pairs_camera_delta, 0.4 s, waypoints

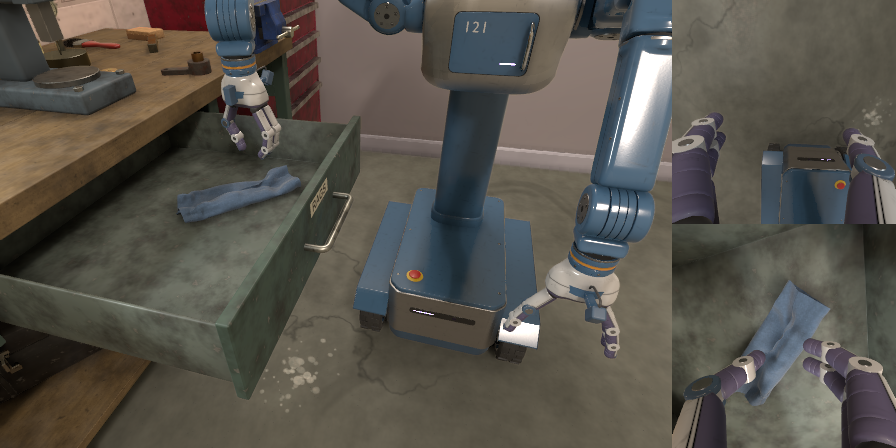R -167 -157 813, 3 79 62, 89 26 -38, 41, tips 0 -29 146, 12 29 147, -12 29 147. L 366 181 661, 1 83 55, -95 -16 25, 126, tips 0 75 145, 12 -74 147, -12 -74 147. Camera 1085, -3 -81 -59

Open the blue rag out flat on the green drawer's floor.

R: position x=+25 y=+17 z=+16 rotation rx=+0.4 ry=+10.3 rz=+8.8 grip=-31 thumb thumb_x=+0 thumb_y=+17 thumb_z=-3 index index_x=+0 index_y=-15 index_z=-2 middle middle_x=+0 middle_y=-15 middle_z=-2 | L: rotation rx=+0.0 ry=+0.0 rz=-0.1
